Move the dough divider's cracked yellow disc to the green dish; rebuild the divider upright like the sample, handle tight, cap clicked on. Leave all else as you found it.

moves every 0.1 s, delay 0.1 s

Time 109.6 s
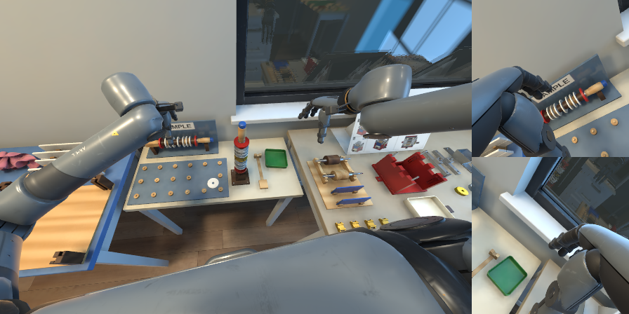C555 R563589348501600500480500598097t517487622i529606624m506607625r482607621e595490256 L443594348500600499520499402096t517513622i529394623m506393625r482393621e386576264 E488554

hold
E510496
E534488
E562478
E576474
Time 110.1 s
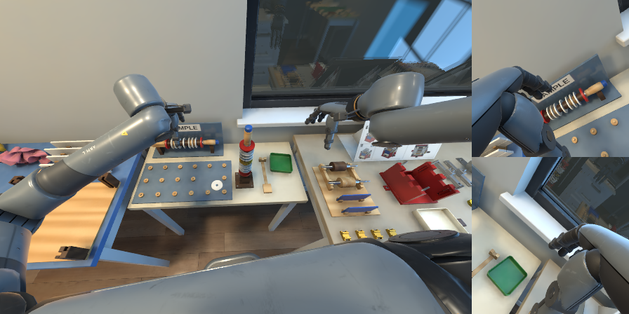C553 R576590340501600500492500600097t517487622i529606624m506607625r482607621e597491244 L457595353500600499508499400096t517513622i529394623m506393625r482393621e390576277 E495552

E567477
hold
hold
hold
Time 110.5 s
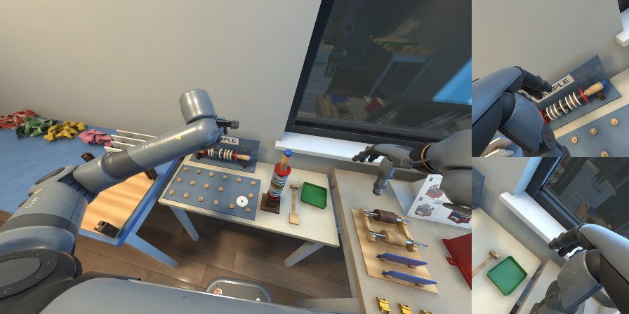C548 R598591318501600500514500599097t517487622i529606624m506607625r482607621e597492220 L485596358499600499486499401096t517513622i529394623m506393625r482393621e403578299 E508547

hold
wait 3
B500500497
B499500487
B497500470
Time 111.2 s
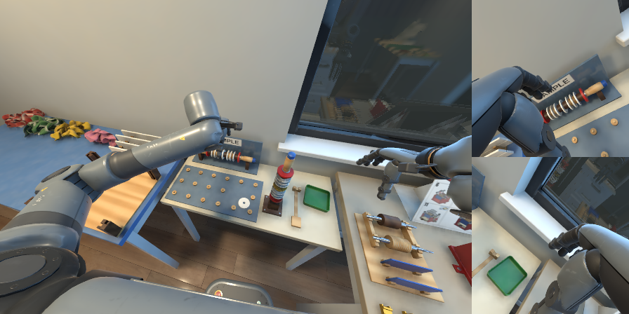C548 R599591317501600500515500599097t517487622i529606624m506607625r482607621e597492218 L486596358499600499485499401096t517513622i529394623m506393625r482393621e405578300 E508547

R502500499 L502499499 B495500452
B494500440
B493500433
R501500498 L501500499 B493500432
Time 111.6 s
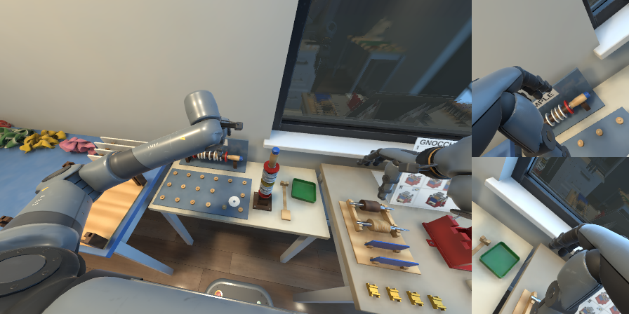C548 R599592317501600500515500599097t517487622i529606623m506607625r482607621e597492216 L487596358500600499485499401096t517513622i529394623m506393625r482393621e406578301 E508547

B493500436
B494500446
B496500461
R499500501 B498500478
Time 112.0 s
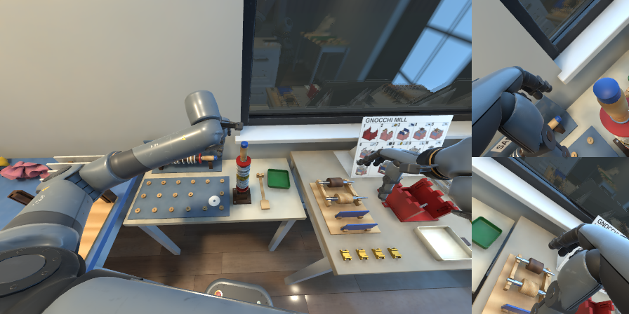C548 R599591317501600500515500599097t517487622i529606623m506607625r482607621e596492218 L487596358499600499485499401096t517513622i529394623m506393625r482393621e405578301 E508547

R498500502 L498501501
hold
L498500501
hold
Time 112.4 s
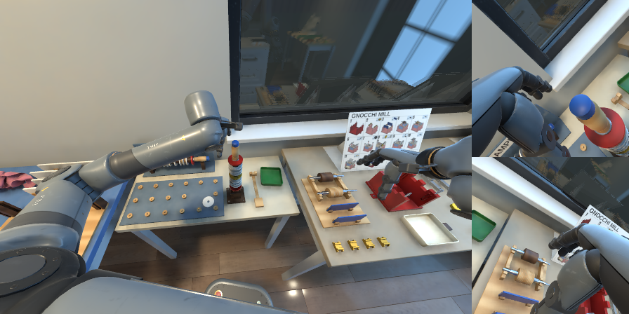C548 R599591317501600500515500599097t517487622i529606623m506607625r482607621e597492219 L486596358499600499485499401096t517513622i529394623m506393625r482393621e404578299 E508547

hold
hold
L500500500
hold
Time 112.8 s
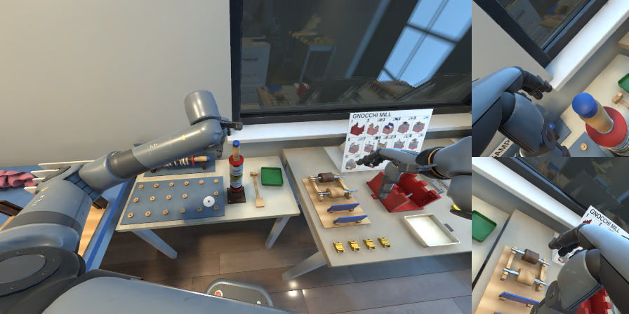C548 R599591317501600500515500599097t517487622i529606623m506607625r482607621e597492219 L486596358499600499485499401096t517513622i529394623m506393625r482393621e404578300 E508547

hold
hold
hold
Lr501507501
Lr503532498
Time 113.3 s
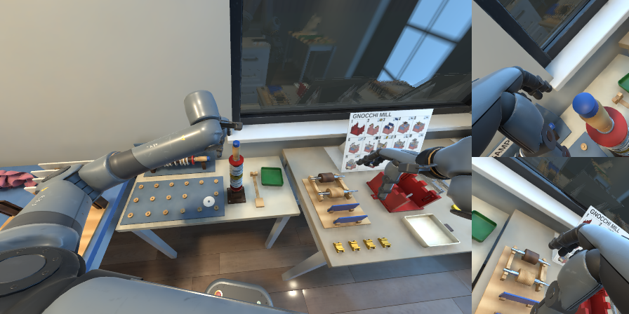C548 R599591317501600500515500599097t517487622i529606623m506607625r482607621e597492219 L486596358499600499485499401096t517513622i529394623m506393625r482393621e404578299 E508547

Lr505561475
Lr504556450
Lr502531454
hold
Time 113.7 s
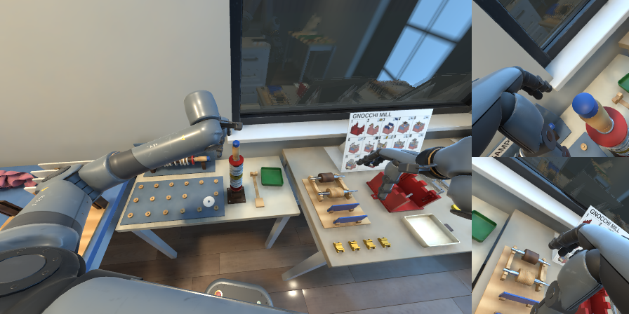C548 R599591317501600500515500599097t517487622i529606623m506607625r482607621e597492219 L486596358499600499485499401096t517513622i529394623m506393625r487459585e404578299 E508547

Lr500501492
Lr500500495
L500498500500503500500t500495501i500504501m500505500r500499496
L501495499500508500500t500490502i499510501m500511500
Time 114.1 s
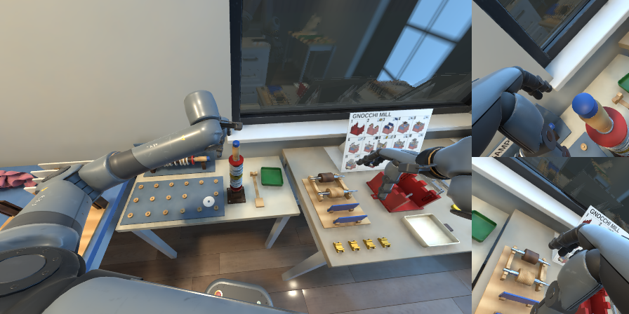C548 R599591317501600500515500599097t517487622i529606623m506607625r482607621e597492219 L486596358499600499484499401096t517513622i529394624m506393625r487461568e404578299 E508547

L503489498500517500500t500486502i499511501m500512500
L505482497500528500500t500488501i499512500m500512500
L506478496500536500500t500493500i499511500m500512500
L507478496500539499500i499511500m500512500
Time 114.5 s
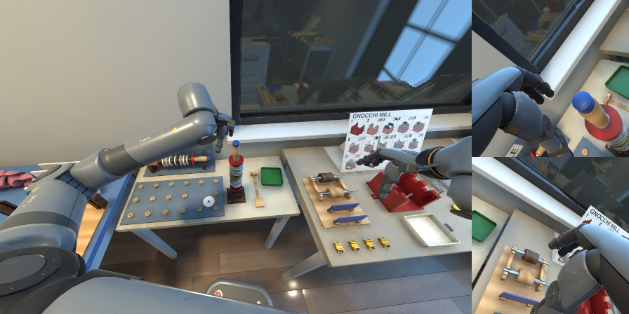C548 R599591317501600500515500599097t517487622i529606623m506607625r482607621e597492219 L488592358499600499460499408077t517500625i528407625m506406625r487460567e401575299 E508547

L507480497500539499500t500497498i500505500m500506500
L506484497500540499500t500491499i500504500m500505500
L506488497500541499500t500497500m500502500
L506493497500540500500t500484499i499510499m500510498r500500498
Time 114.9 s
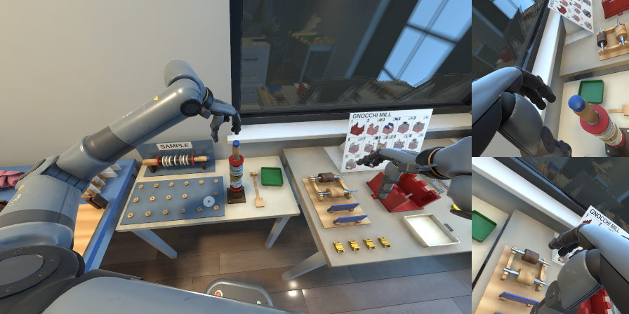C548 R599591317501600500515500599097t517487622i529606623m506607625r482607621e597492219 L491583356500600500412500453058t517492623i527417625m506418625r487460567e402570301 E508547

L506495498500540500500t500497500i500502500m500502500r500500499
L505496497500540500500t500489499i500505499m500505499
L505497497500540500500t500502500i500497500m500497501r500500501
L505497497500541500500
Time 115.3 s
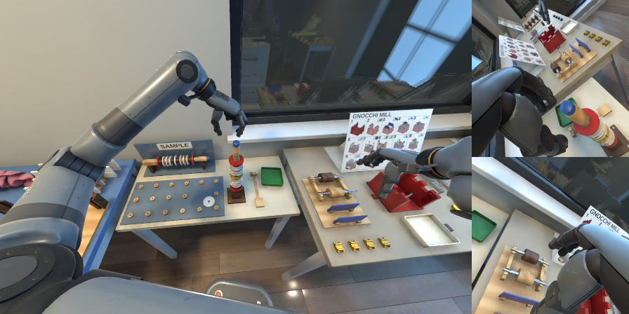C548 R599591317501600500515500599097t517487622i529606623m506607625r482607621e597492219 L493581355500600500400500504045t517484623i526422624m506422624r487460566e408569306 E508547

L505497498500540501500
L505498498500540501500e529481518
L504499498500540501500e523468516
L502499499500540501500e522461514
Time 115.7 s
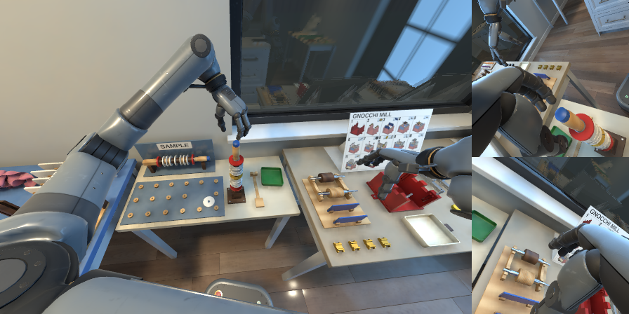C548 R599591317501600500515500599097t517487622i529606623m506607625r482607621e597492219 L495580354500600500425500567049t517486623i527420624m506420625r487460567e423560316 E508547

L502499499500540500500e524458512
L502500499500540500500e527462508
L502500499501539500500e525461505
L503500499501539500500e527452501
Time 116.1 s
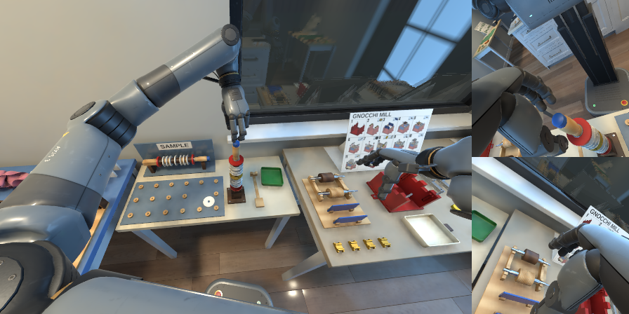C548 R599591317501600500515500599097t517487622i529606623m506607625r482607621e597492219 L496580353500600499477501597049t517486623i527420624m506420625r487460567e433543319 E508547

L501499499501534500500e525453498
L500498500500523501500e519467495
L499499500500513501500e512482497
L499501500500506500500
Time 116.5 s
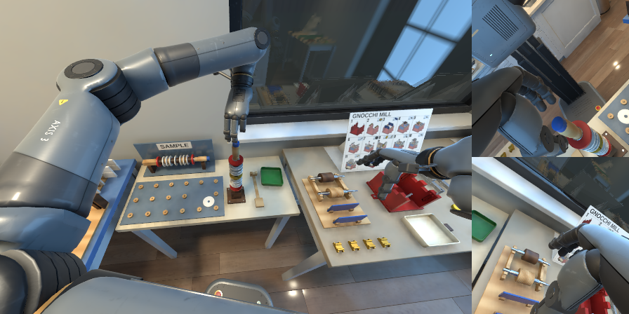C548 R599592317501600500515500599097t517487622i529606623m506607625r482607621e597492219 L496579353500600500520500598049t517486623i527420624m506420625r487460567e442528319 E508547

hold
hold
hold
L502504497t500499500
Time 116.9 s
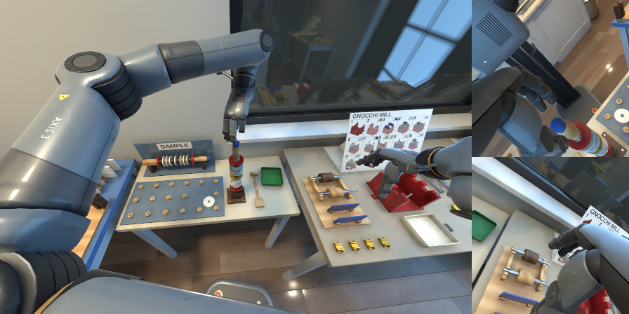C548 R599592317501600500515500599097t517487622i529606623m506607625r482607621e597492219 L496580353500600500523500597049t517486623i527420624m506420625r487460567e442528318 E508547

L504510495t500490499i500505500m500505499r500500499
L504517494t500498500i500502500m500502500r500500501
L503522494t500492500i500504500m500504500r500500499e498506501
L502525497t501481497i499510499m500510498r500500497e499507501
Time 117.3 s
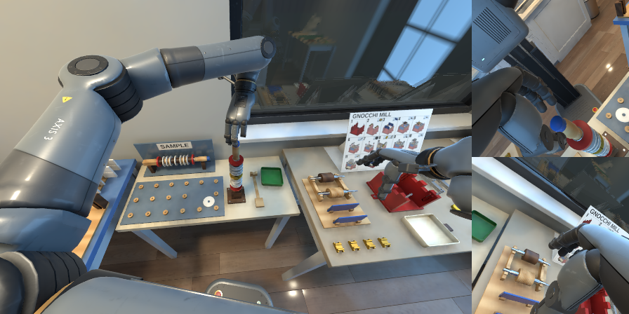C548 R599592317501600500515500599097t517487622i529606623m506607625r482607621e597492219 L498585351500600500523500597041t517481623i526423624m506423624r487460567e441530319 E508547

L501523499501500500500t500497500i500502500m500502500r500500499e500509502
L500519500t500508501i500498501m500497501r500500501e499508501
L500514500t499514502i500495501e500506501
L500507500t500508501
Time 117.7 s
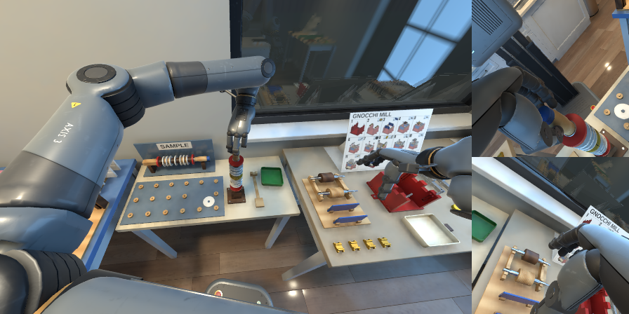C548 R599591317501600500515500599097t517487622i529606623m506607625r482607621e597492219 L498594351500600501523500597036t517478623i526425625m506425625r487460566e441533319 E508547

L500502500
hold
hold
hold
L500500499t500493500i499506500m500506500
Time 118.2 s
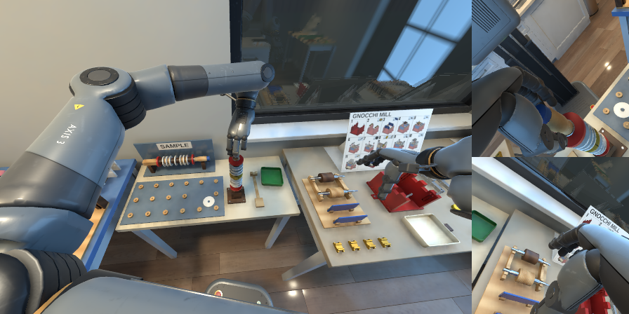C548 R599591317501600500515500599097t517487622i529606623m506607625r482607621e597492219 L498595351500600501523500597042t517483624i526424625m506424625r487460566e441533320 E508547

L500500499499500500500
Lt500493500i499506500m500506500
Lt500495500i499507500m500506500
Lt500495500i499507500m500506500
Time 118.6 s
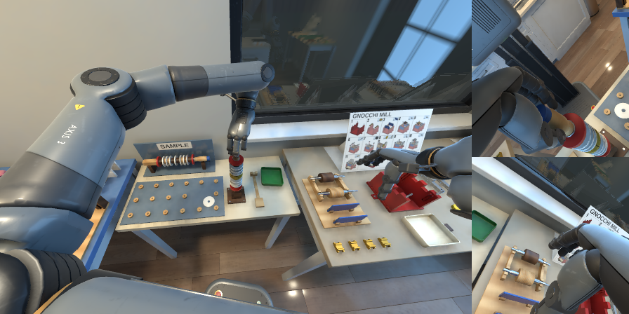C548 R599591317501600500515500599097t517487622i529606623m506607625r482607621e597492219 L498595350500600500523500597027t517475624i525432625m506431625r487460566e442534320 E508547

Lt500496500i499507500m500506500
L499500499t500500499i500502500m500506500
Lm500503499
Lt501482495i499510497m500507497r500500499
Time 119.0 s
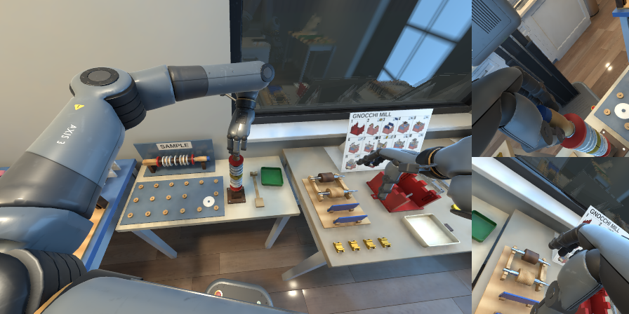C548 R599591317501600500515500599097t517487622i529606623m506607625r482607621e597492219 L498595350500600500523500597022t517475624i525436625m506437625r487460566e441534320 E508547

Lt503466488i499518494m500513494r500500497
Lt504466487m500513493
Li499517493m500514493r500500497
L500500500t504469488i499518493r500500497
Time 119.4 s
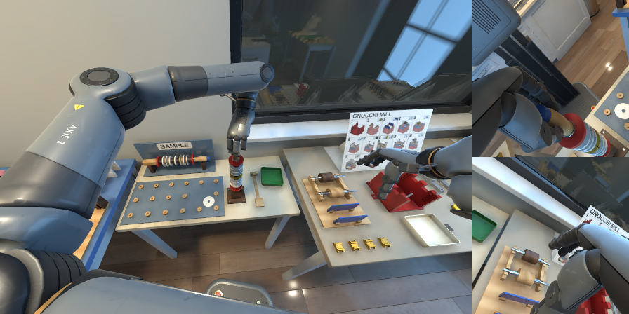C548 R599591317501600500515500599097t517487622i529606623m506607625r482607621e597492219 L498596350500600500523500597018t516472623i525437625m506437624r487460563e441534319 E508547

hold
Lr500500497
hold
L500500500500497500500t505469488r500499497
L500500500500494500500
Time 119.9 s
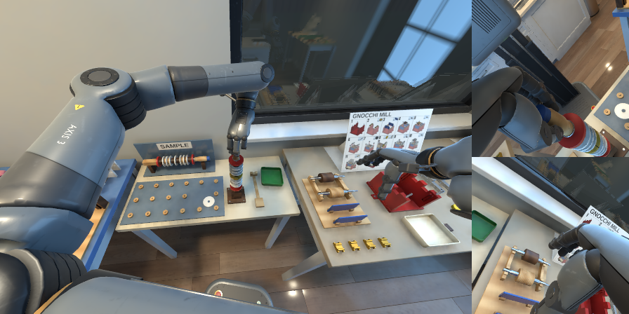C548 R599591317501600500515500599097t517487622i529606623m506607625r482607621e597492219 L498596350500600500523500597018t516472623i525437625m506437624r487460560e441534320 E508547

L500500500500491500500
L500500499500489499500r500499499
L500500499500488499500t506465485i498520492m500516492r500499499
L500500500500486500500t508461482i498521491m500519491r500499499
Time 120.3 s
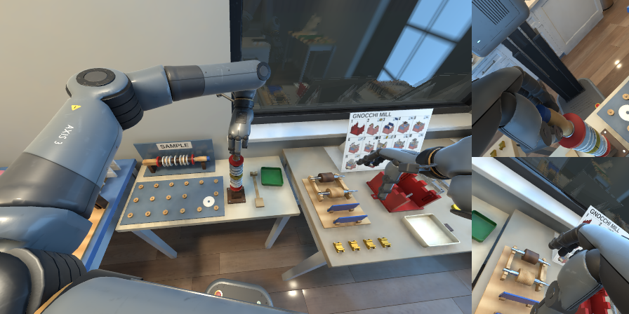C548 R599591317501600500515500599097t517487622i529606623m506607625r482607621e597492219 L498596350500600500511500599018t515472623i525437625m506437624r487458558e439534319 E508547

L500500500500485500500t510458479i498523490m500521489e491496498
L500499500500484500500
L501499500500484500500t513458479
L501499500500484499500t514457479i498521491
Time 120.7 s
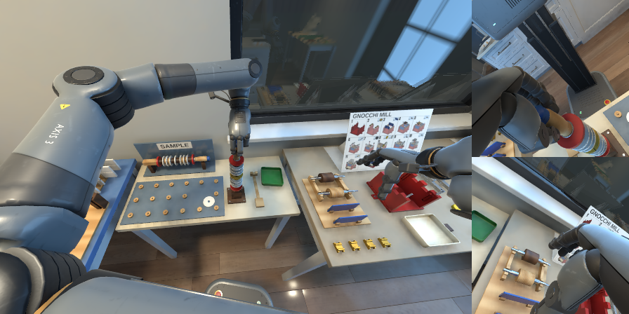C548 R599591317501600500515500599097t517487622i529606623m506607625r482607621e597492219 L498596350499600500486500599017t511471623i525439624m506436625r486457557e434533319 E508547

L500499500500490499500
L500499500500496500500t515457479
hold
hold
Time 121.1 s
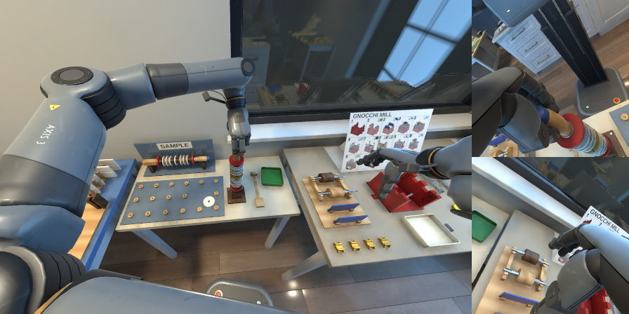C548 R599591317501600500515500599097t517487622i529606623m506607625r482607621e597492219 L498596350500600500475500597017t512471623i525439624m506436625r486457557e432533318 E508547

L501500500500485500500t515459480i498521492m500521490
L501500500500469499500t514462483i498519493m500519491e475492492
L499500499500456499500t512464485i498518493m500517492
L499500499500448500500t506467486m500514493e457486480
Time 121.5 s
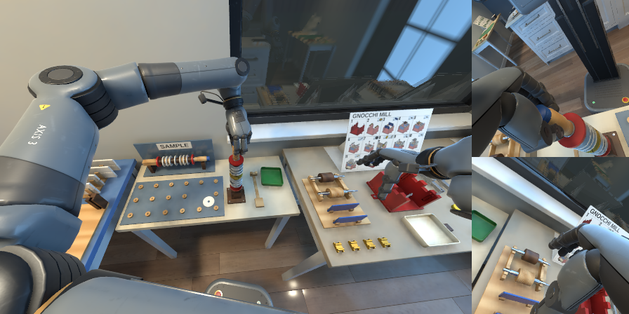C548 R599592317501600500515500599097t517487622i529606623m506607625r482607621e597492219 L498596350500600500447500585017t521472624i525437625m506439624r486457557e423530315 E508547

L499500499500443499500t503468487m500512494e458480475
L499500499500443499500t502469487
L499500499500450499500t501470488i498519493
L500500500500458499500m500511494e486472478
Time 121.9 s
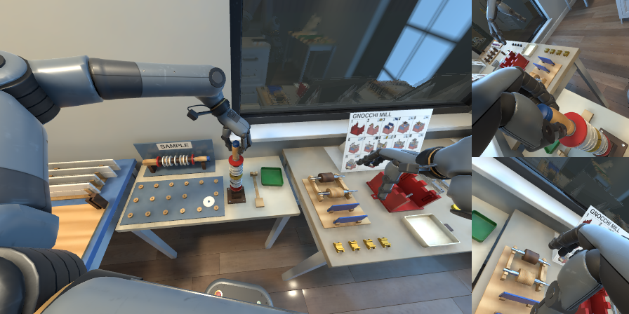C548 R599591317501600500515500599097t517487622i529606623m506607625r482607621e597492219 L498596350499600500404499527017t522471624i525436625m506439624r486457557e410523307 E508547

L500500500501462499500t501471489
L500500500501468500500
L501500499500473500500i498518493
L500500500500475499500
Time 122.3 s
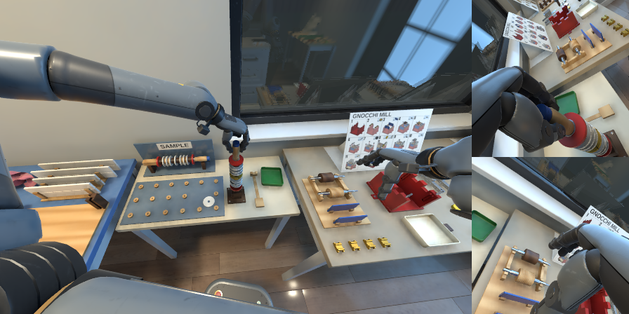C548 R599591317501600500515500599097t517487622i529606623m506607625r482607621e597492219 L498596350499600500404499470018t519471624i525436625m506438624r486457557e408511299 E508547

L500500499500476499500e500492494
L500500498500473500500e487515501
L499500500500465500500
L499500502501459499500t502472490m500512495
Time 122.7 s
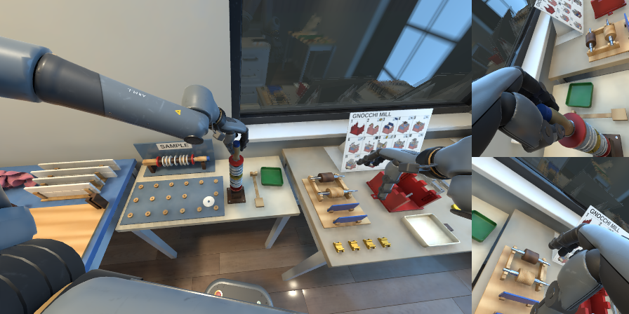C548 R599591317501600500515500599097t517487622i529606623m506607625r482607621e597492219 L498596350499600499427499432018t519471623i525436625m506437624r486457557e407510297 E508547

L501500501501453499500
L502500501500447500500
L502500501500444500500e542493521
L501500501500442500500
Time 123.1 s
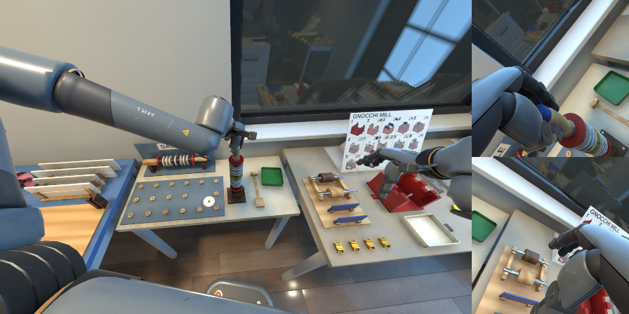C548 R599591317501600500515500599097t517487622i529606623m506607625r482607621e597492219 L499596350501600499491499400018t517472624i525437625m506437624r486457557e417510305 E508547

L500500501500442500500e553494517
L500500500500442501500
L500500499500449501500
L500500499499459501500e533504507
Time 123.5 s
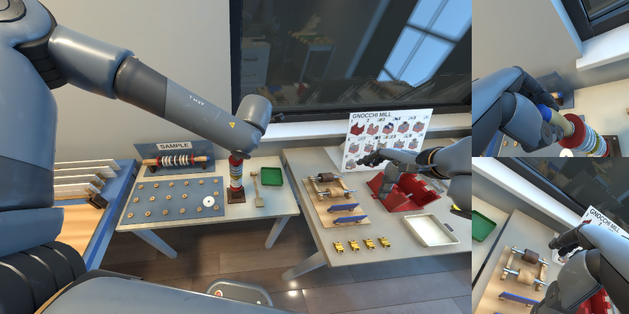C548 R599591317501600500515500599097t517487622i529606623m506607625r482607621e597492219 L499595351501600501569500428018t517472624i525437625m506437624r486457557e437510311 E508547

L500500499499474501500
L500500499499490501500
L499500499t504476492i499514496m500510496
Lt503480493i499512496m500508496
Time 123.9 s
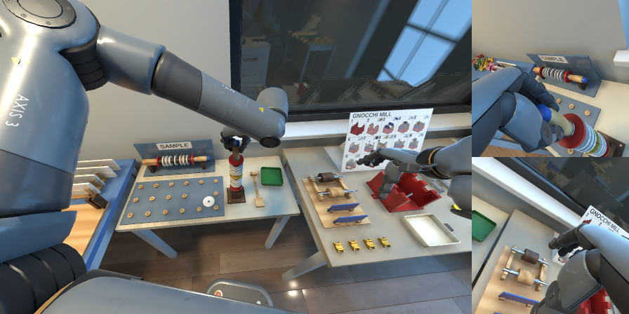C548 R599591317501600500515500599097t517487622i529606623m506607625r482607621e596492219 L498595351500600500588500452018t517472624i525437625m506437624r486457557e442510312 E508547

L500500499500500500500t503480494
Li499513496
Lt502486497i499508498m500506498
L500500500500501500500t500497500i500502500m500501500
L499500500500505500500t500501500i500499500m500499500
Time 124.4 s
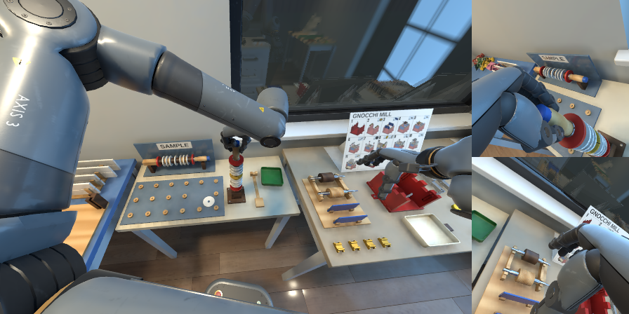C548 R599591317501600500515500599097t517487622i529606623m506607625r482607621e596492219 L499595350500600500588500452019t517472624i525436625m506437624r486457557e442510312 E508547

L499500500500513500500i500499500m500499500
L500500500500525500500t500501500i500498500m500498500
L500500500500541500500t500502500i500498500m500497500
L499500500500553500500t500506499i501492499m500493499r500501502e456496488
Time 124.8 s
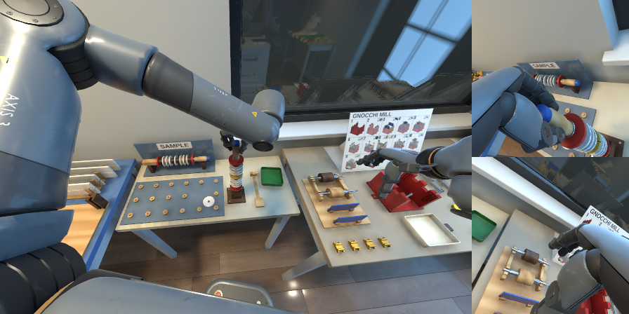C548 R599591317501600500515500599097t517487622i529606623m506607625r482607621e596492219 L499595350500600500571500429024t517475624i525434626m506434625r486457557e434510310 E508547

L499500499500559500500i501494499m500493499r500501505
L500499499500560500500t500502499m500496500r500501505e447505481
L499500499500560500500i500499500r500501506
L499500499500557499500t500499501i500501500r500501505e459508479
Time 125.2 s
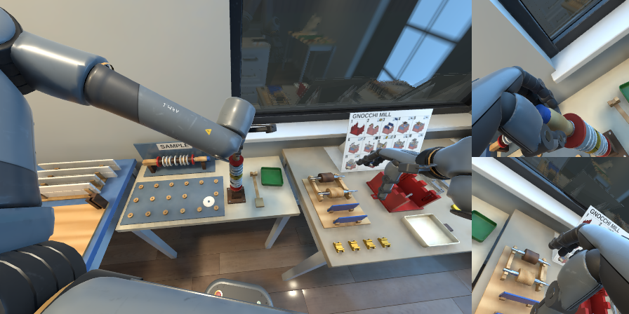C548 R599591317501600500515500599097t517487622i529606623m506607625r482607621e597492219 L499596350499600499502499400035t517479623i526428625m506428624r487459561e418510305 E508547

L499499500501549499500m500501500r500501504
L500499501500541499500e489493488
L500500500499537500500
L500499501500533499500
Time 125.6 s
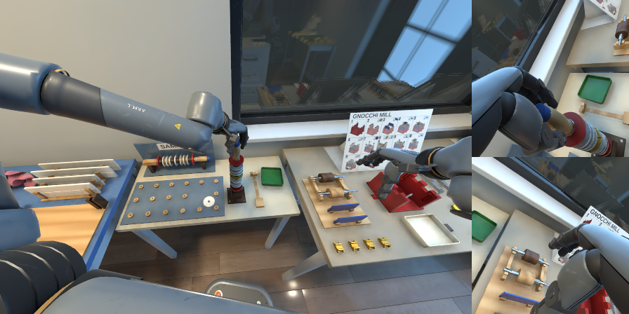C548 R599592317501600500515500599097t517487622i529606623m506607625r482607621e598493219 L499596350499600499428499430033t517478624i526428625m506428624r487460566e407510297 E508547

L500499502500528499500e502499501
L500499502500527500500e495515506
L499500500500527500500e490529510
L499500500500531501500e491539514
